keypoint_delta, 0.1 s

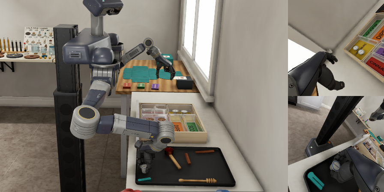R 21 727 1173, 0 100 0, -52 0 85, 21, tips 15 28 124, 23 65 125, 6 64 125, -10 40 62, -21 39 56. L 143 549 1949, 0 100 0, -97 0 24, 70, tips 15 -4 124, 24 -89 126, 6 -89 125, -10 -40 66, -21 -39 60. Base. Camera 1531, 1 33 94, 100 -2 0

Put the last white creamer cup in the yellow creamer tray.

R500500500492500513508500487t500510498i499494499m500494498r500500497l500500499 L500500500496500501504500499t500500500i500500500m500500500r500500500l500500500 B500500500
